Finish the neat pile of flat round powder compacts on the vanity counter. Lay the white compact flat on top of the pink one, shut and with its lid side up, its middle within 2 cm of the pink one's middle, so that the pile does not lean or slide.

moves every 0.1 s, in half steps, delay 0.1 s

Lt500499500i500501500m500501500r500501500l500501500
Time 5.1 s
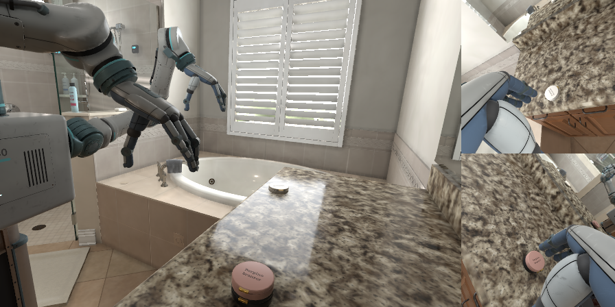C513 R473528353501600500600499501093t515490622i521603619m504605623r487605619l472601598e379483298 L482509450500600501400500499093t515510622i521397619m504395623r487394619l472398598e420520502

R492500492 L513508501t500495501i500502501r500505500l500503502
R478500479 L534518503t500479503i500509503m500506501
R467500467 L555532506t500494501i500502501m500502500
R461500463 L572542506t501480501i500509503m500507501
R458500459 L581548508499498498500t500509498i500499500m500499500
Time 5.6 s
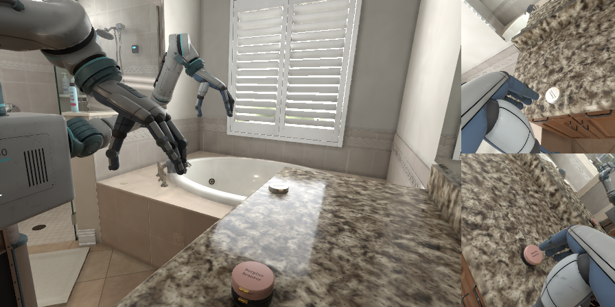C513 R467528348501600500600499501093t515490622i521603619m504605623r487605619l472601598e375484294 L491514451500600501400500499082t515497624i521402621m504399623r488399619l472401600e421521502

R454500458 L581552510t500495499i500505501m500503500
R451500457 L579554508t500512498i500496499m500499499
R453500455 L574554507499498498500
R453498457 L574560507
R456500458e458538468 L577562509499498498500t500504499
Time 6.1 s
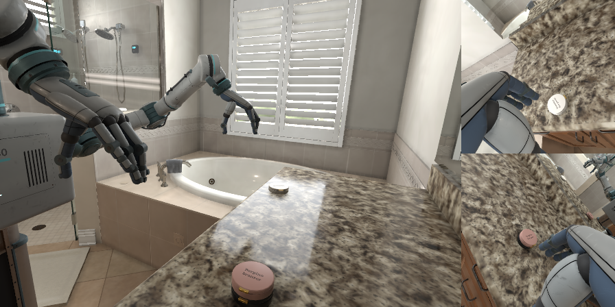C513 R454528336501600500600499501093t515490622i521603619m504605623r487605619l472601598e361490285 L512529453500600501400500498086t515503623i521402621m504400623r487399619l472402600e425521499

R461500463e467542469 L572564508
R467500467e472540474 L570566506
R476500479e481526484 L568568507499498498500
R490500492 L566570507
L564574508498498499500
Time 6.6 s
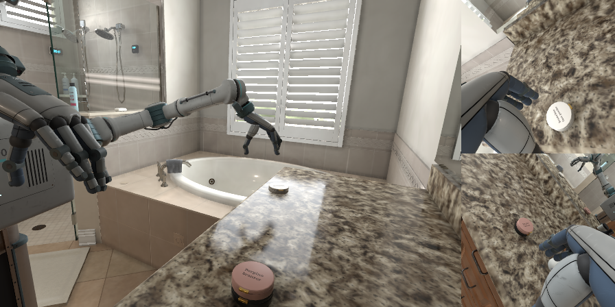C513 R445528328501600500600499501093t515490622i521603619m504605623r487605619l472601598e352500277 L531547455500600501400500497089t515505622i521401621m504400623r487399619l472402600e431521495

L562576508
L553568507
L540552502499498498500e525512479
L523532502
L509514502
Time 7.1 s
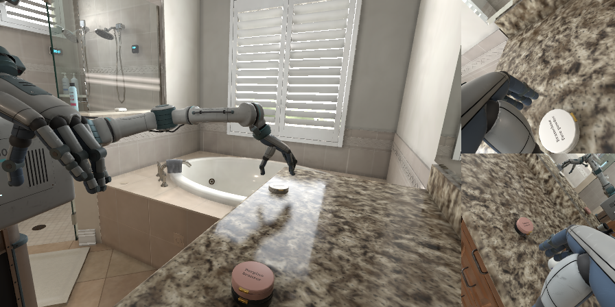C513 R445528328501600500600499501093t515490622i521603619m504605623r487605619l472601598e352500277 L545564457499600500400499496089t515505622i521401621m504400623r487399619l472402600e439522488

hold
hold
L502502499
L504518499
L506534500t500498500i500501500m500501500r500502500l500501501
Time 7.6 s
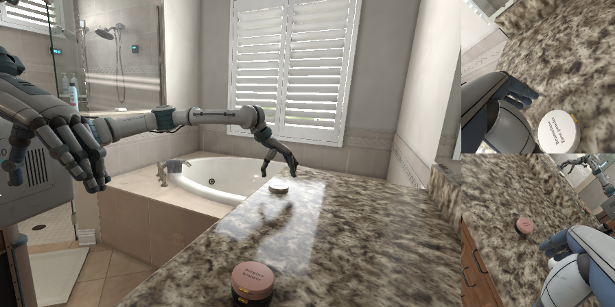C513 R445528328501600500600499501093t515490622i521603619m504605623r487605619l472601598e352500277 L546565457500600500400500496089t515505622i521401621m504400623r487399619l472402600e440523487

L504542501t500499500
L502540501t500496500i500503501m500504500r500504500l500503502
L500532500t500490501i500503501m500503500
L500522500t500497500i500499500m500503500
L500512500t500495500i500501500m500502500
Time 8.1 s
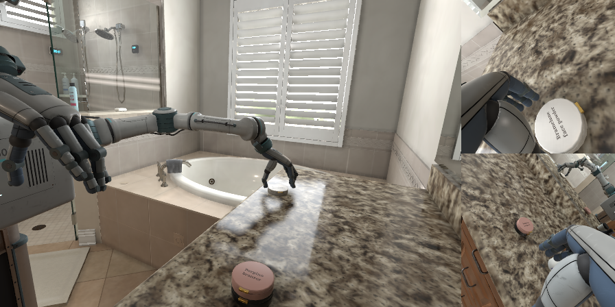C513 R445528328501600500600499501093t515490622i521603619m504605623r487605619l472601598e352500277 L547575457500600500400500496079t515498622i521404621m504403623r488404619l472405602e440525487

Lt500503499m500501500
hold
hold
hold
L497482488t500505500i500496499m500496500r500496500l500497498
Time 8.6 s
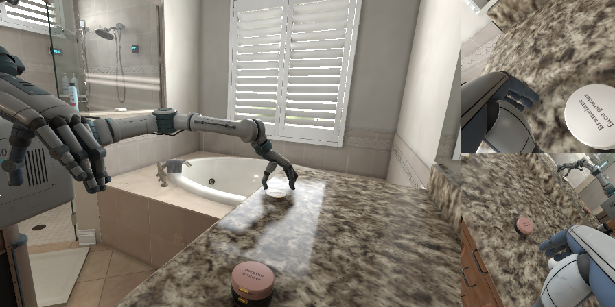C513 R445528328501600500600499501093t515490622i521603619m504605623r487605619l472601598e352500277 L547576457500600500400500496080t515500622i521405621m504405623r488404619l472405602e440525487

L491468475m500495500
L484468455m500496500
L480480441e508494492
L483500443
L486522456501500502500t500496500m500504500r500504500l500503502
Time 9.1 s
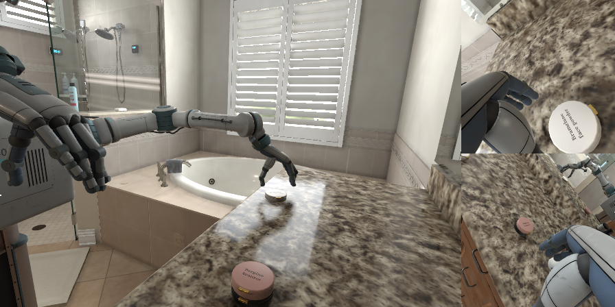C513 R445528328501600500600499501093t515490622i521603619m504605623r487605619l472601598e352500277 L543570447500600500400500495089t515505622i521401620m504400623r488400619l472402600e441523486

L492530477
R500500500 L498528492
L500518500
hold
hold
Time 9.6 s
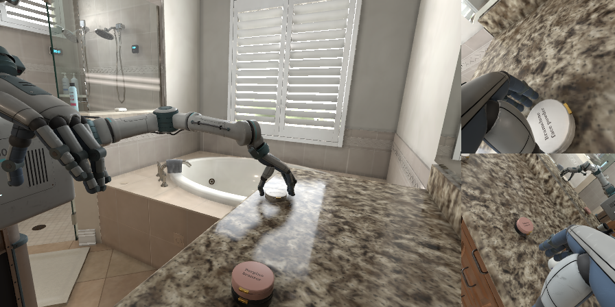C513 R445528328501600500600499501093t515490622i521603619m504605623r487605619l472601598e352500277 L542576442500600500400500495083t515501622i521401620m504404623r488404619l472405602e442524485

Lt500496501i500497499m500501500
L499500498t500498500i500499500m500503500r500502500l500502501
L498500492i500497499m500501500r500501500l500501500
L496500486t500494500i500501500m500502500r500501500l500501500
Lt499500500i500502501r500501500
Lt499500500i500499500
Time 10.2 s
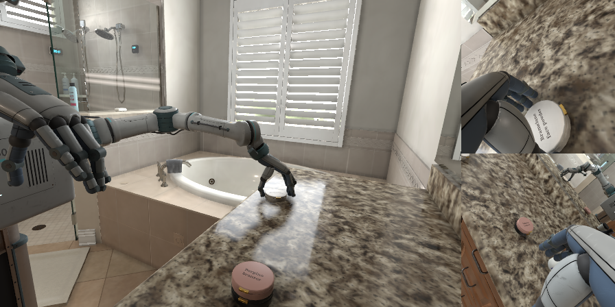C513 R445528328501600500600499501093t515490622i521603619m504605623r487605619l472601598e352500277 L541576440500600500400500495078t516496622i521399620m504406623r488405619l472406602e442524485

Lt500494500i500502501m500503500r500501500l500500501
Lt500486500i500506501m500505500r500502500l500501501
Lt500497500i500504501r500505500l500497499
Lt500493500i500509502m500512500r500512500l500507502
Lt500507500i500513502m500501500r500512500l500510503
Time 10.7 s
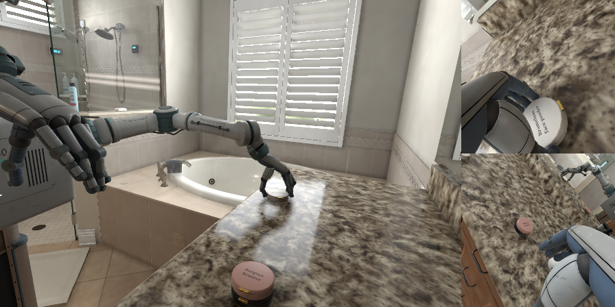C513 R445528328501600500600499501093t515490622i521603619m504605623r487605619l472601598e352500277 L541576440500600500400500495069t515490622i521404621m504409623r488409619l472406602e442524485

Li500514502m500499500r500511500l500508503
Lt500503500i500504501m500500499r500502500l500505502
Lt500491500i500502500m500503500
Lt501481499i499503500m500506500
Lt501478498i499507500m500506500
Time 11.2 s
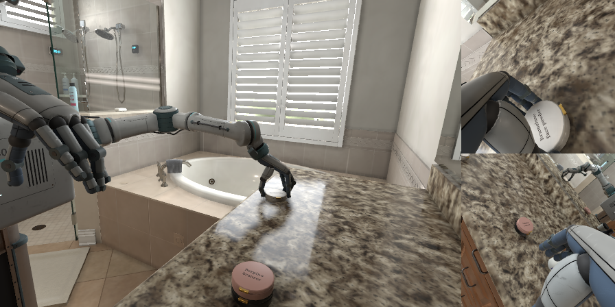C513 R445528328501600500600499501093t515490622i521603619m504605623r487605619l472601598e352500277 L541576440500600500400500495066t515494622i521413623m504413623r488419619l472416606e442524485

Lt501482498i499510501
Lt501481497i500514500m500508499r500503500l500503501
hold
Lr500502500
hold
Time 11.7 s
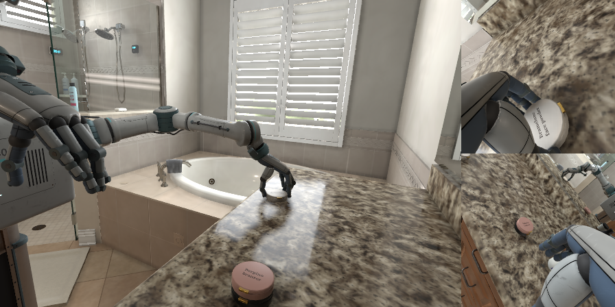C513 R445528328501600500600499501093t515490622i521603619m504605623r487605619l472601598e352500277 L541576440500600500400500495063t515491622i521413623m504413623r488421620l472419607e442524485

hold
L498482492
L495464481
L488450454
L481446427e514478476
L476454411e518478468
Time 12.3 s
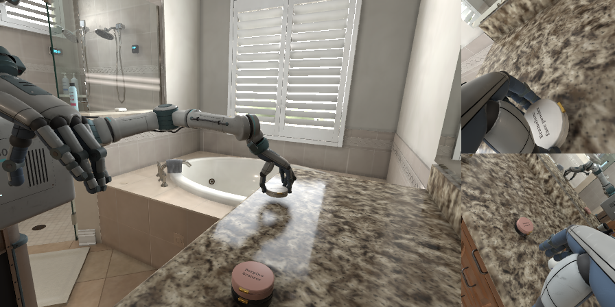C513 R445528329501600500600499501093t515490622i521603619m504605623r487605619l472601598e352500277 L540570435500600500400500495063t516491622i521412622m504413623r488421620l472419607e443521483

L473466408500498500500e521476461
L473474406e520474458
L472476402e522474451
L472480404e521476447
L472486402e520474441
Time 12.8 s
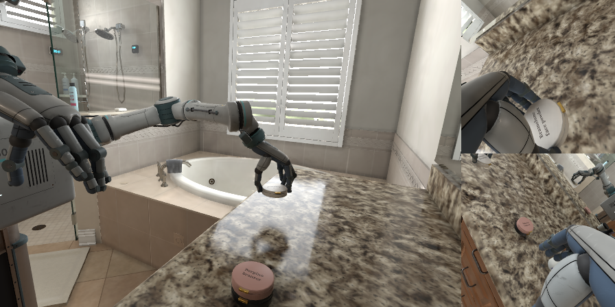C513 R445528328501600500600499501093t515490622i521603619m504605623r487605619l472601598e352500277 L533560410500600500400500494063t516491622i521412622m504413623r488421620l472419607e448514473

L473488399500498500500e520478435
L474488403e517482433
L471492400e514482428
L472494402500500500500e511484425
L474494401e508488421
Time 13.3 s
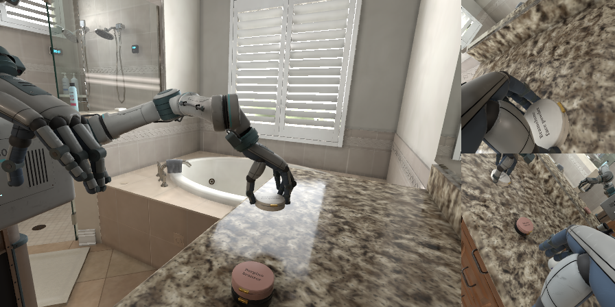C513 R445528328500600500600500501093t515490622i521603619m504605623r487605619l472601598e352500277 L525557382500600500400500493063t516491622i521412622m504413623r488421620l472419607e452508455

L474496401t499482497e506492420
L474500401e501496417
L472502402500498500500e497500412
L477502419e495504427
L481504437
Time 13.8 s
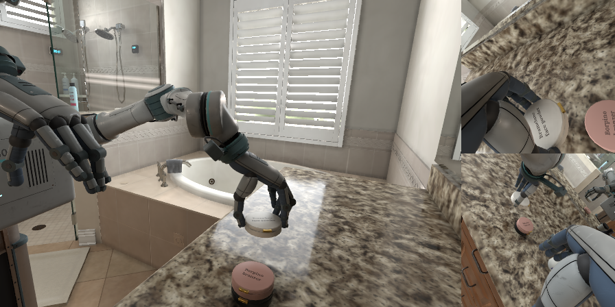C513 R445528328501600500600499501093t515490622i521603619m504605623r487605619l472601598e352500277 L518556355500600500400500493063t515491622i521412622m504413623r488421620l472419607e453507432

L491504467
hold
L501498502
hold
hold
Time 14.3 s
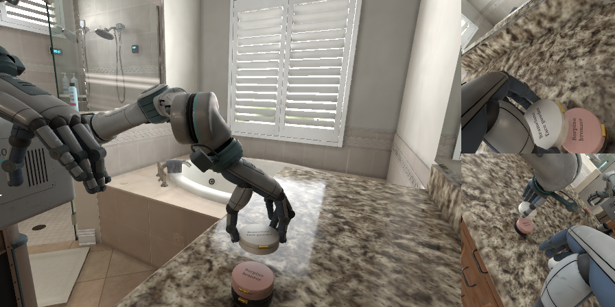C513 R445528328501600500600499501093t515490622i521603619m504605623r487605619l472601598e352500277 L515557346500600500400500492063t515491622i521412622m504413623r488421620l472419607e452507424

hold
L496508485
L490516470t501482497m501508499
L487526466
L490534472
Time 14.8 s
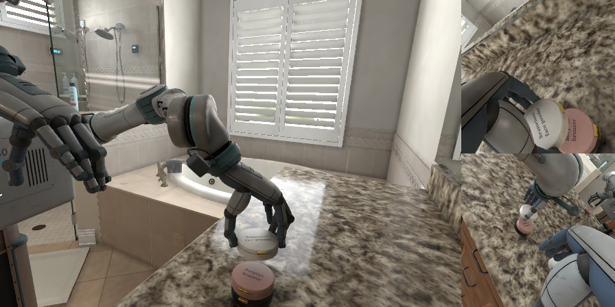C513 R445528329501600500600499501093t515490622i521603619m504605623r487605619l472601598e352500277 L514558343500600500400500492063t515491622i521412622m504413623r488421620l472419607e452508421

L496536485e503520487
L497530495
L498522501
L500512500
hold
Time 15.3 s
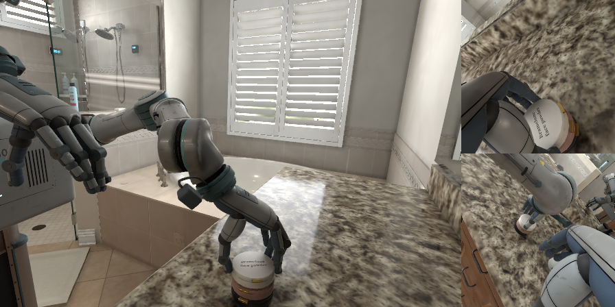C513 R445528328501600500600499501093t515490622i521603619m504605623r487605619l472601598e352500277 L513567339500600500400500492063t515491622i522412622m504413623r488421620l472419607e452511418

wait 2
Lt501491499i499507500m500504500
L500500500t500499500i500499500m500499500
Lt500502500i500498500m500498500r500498500l500498499
Lt500504500i500496500m500496500r500495500l500496499
L500498500t500511499i500491498m500490500r500484500l500489497
L500492500t500502500i500499500m500498500r500493500l500493498
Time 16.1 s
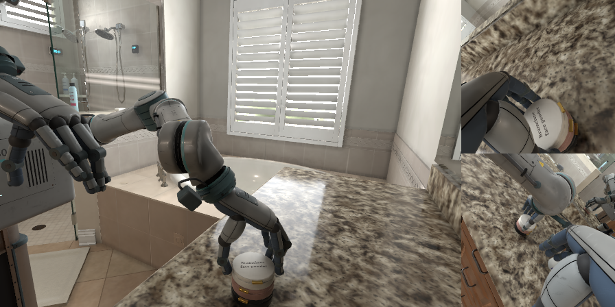C513 R445528328501600500600499501093t515490622i521603619m504605623r487605619l472601598e352500277 L513567339500600500400500492070t515494623i522408622m504409623r488417620l472417606e452511418

L500474500t500510499i500493498m500490500r500485500l500490496
L498454501m500493500l500492497
L489428505t500511500i500492498m500491500r500487500l500492496e491472506
L481412507t500506500l499493496e489466513
L474416513t500504500i500497499m500497500e488462516
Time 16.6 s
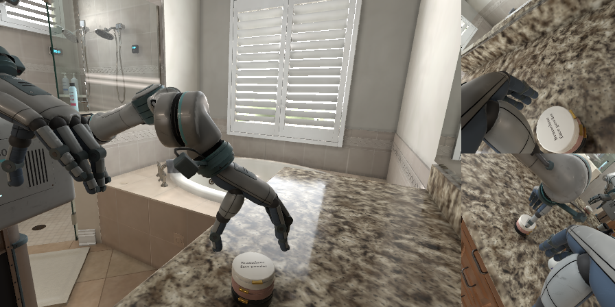C513 R445528328501600500600499501093t515490622i521603619m504605623r487605619l472601598e352500277 L511554340500600500400500492093t515508622i522399620m504397623r487397620l472403601e451507418

L471432514r500499499e488464518
L482462509e493480512
L495488503500498500500
hold
hold
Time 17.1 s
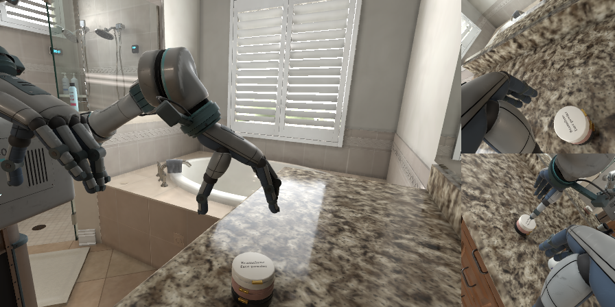C513 R445528328501600500600499501093t515490622i521603619m504605623r487605619l472601598e352500277 L507542342500600500400500492093t515510622i522397619m504395623r487395619l471399599e448500422

L500500500
hold
hold
hold
hold
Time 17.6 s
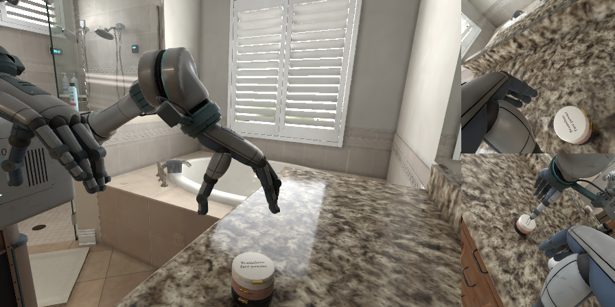C513 R445528328501600500600499501093t515490622i521603619m504605623r487605619l472601598e352500277 L507542342500600500400500492093t515510622i522397619m504395623r487395619l471399599e448500422

hold
hold
hold
hold
hold
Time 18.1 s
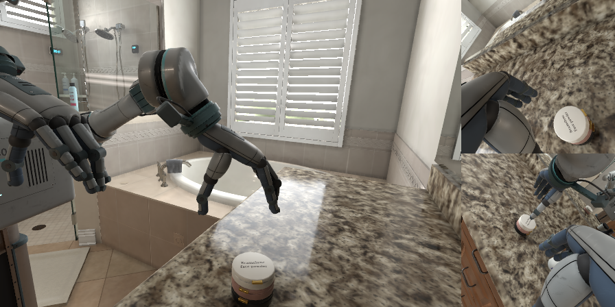C513 R445528328501600500600499501093t515490622i521603619m504605623r487605619l472601598e352500277 L507542342500600500400500492093t515510622i522397619m504395623r487395619l471399599e448500422

done
